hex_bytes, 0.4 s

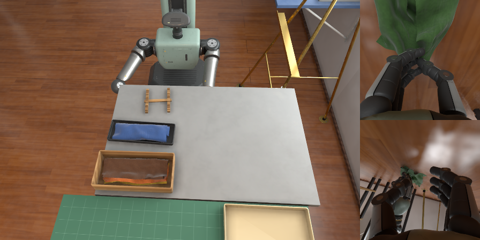R -105 1778 932, 61 75 -27, 5 31 95, 40, tips 0 -30 145, 23 28 146, 0 28 147, -23 28 147. L 29 1827 833, 1 100 -10, -6 -10 -99, 0, tips 0 2 144, 23 0 145, 0 -10 150, -23 1 145. Base. Camera 1870, -3 84 54, 100 4 0

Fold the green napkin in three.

800800800800800800ACF8008008008008008008008008008008008008F07CB6E27727D17F5FCF80082F7FD8007DE8048007D68038007D0806800800800
